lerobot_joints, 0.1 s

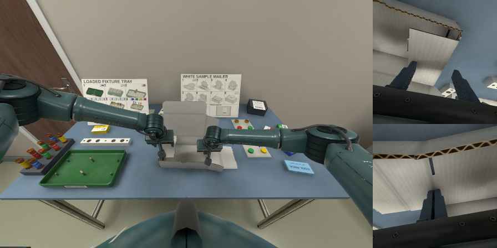R joints 74 28 -101 91 -125 65 -107, 521 -104 21, 34 0 -94, -2 100 0, 2. L joints 100 27 -123 102 -112 56 -93, 509 109 95, 38 0 -93, -2 100 -1, 72. Torso joints 481. Base. Head 0 40. Camera 114 0 558, 76 0 -65, 0 -100 0
{"right_j1.pos": 74.1, "right_j2.pos": 28.1, "right_j3.pos": -101.3, "right_j4.pos": 91.0, "right_j5.pos": -125.0, "right_j6.pos": 65.0, "right_j7.pos": -106.8, "right_grip.pos": 2, "left_j1.pos": 99.9, "left_j2.pos": 26.5, "left_j3.pos": -122.8, "left_j4.pos": 102.4, "left_j5.pos": -112.3, "left_j6.pos": 56.4, "left_j7.pos": -92.6, "left_grip.pos": 66, "t1.pos": 480.5, "forward.pos": 0.0, "left.pos": 0.0, "turn_left.pos": 0.0, "pan.pos": 0.0, "tilt.pos": 40.2}

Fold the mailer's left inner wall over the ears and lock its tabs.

{"right_j1.pos": 74.0, "right_j2.pos": 28.1, "right_j3.pos": -101.4, "right_j4.pos": 91.2, "right_j5.pos": -125.5, "right_j6.pos": 65.0, "right_j7.pos": -106.6, "right_grip.pos": 1, "left_j1.pos": 96.1, "left_j2.pos": 26.3, "left_j3.pos": -125.2, "left_j4.pos": 102.8, "left_j5.pos": -127.1, "left_j6.pos": 53.9, "left_j7.pos": -84.9, "left_grip.pos": 62, "t1.pos": 480.4, "forward.pos": 0.0, "left.pos": 0.0, "turn_left.pos": 0.0, "pan.pos": 0.0, "tilt.pos": 40.2}
